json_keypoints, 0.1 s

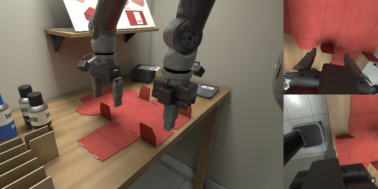R 330 107 87, 5 -1 -100, 100 3 5, 0. L 572 121 88, 0 0 -100, -100 -3 0, 92. Base. Camera 129 446 347, 60 -68 -41, -75 -67 2
{"right": {"points": [324.3, 108.0, 206.9, 320.1, 107.0, 86.6, 340.0, 107.7, 87.5]}, "left": {"points": [571.3, 120.8, 207.8, 515.7, 118.9, 87.6, 627.9, 122.6, 88.1]}, "base": [0.0, 0.0, 0.000]}

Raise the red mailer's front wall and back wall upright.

{"right": {"points": [327.2, 114.3, 189.2, 322.8, 113.4, 68.9, 342.9, 113.7, 69.8]}, "left": {"points": [573.7, 123.8, 194.0, 517.9, 122.4, 73.8, 630.2, 125.1, 74.2]}}
